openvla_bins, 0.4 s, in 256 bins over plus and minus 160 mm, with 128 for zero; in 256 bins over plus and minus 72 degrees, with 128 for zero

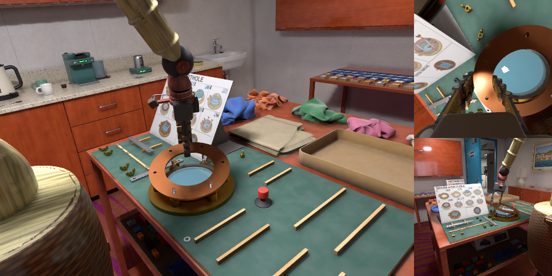R -66 24 891, 3 80 61, 16 59 -79, 45. Base. Camera 487, -8 -91 -40

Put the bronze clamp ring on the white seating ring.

129 151 145 106 131 126 69 128 128 128
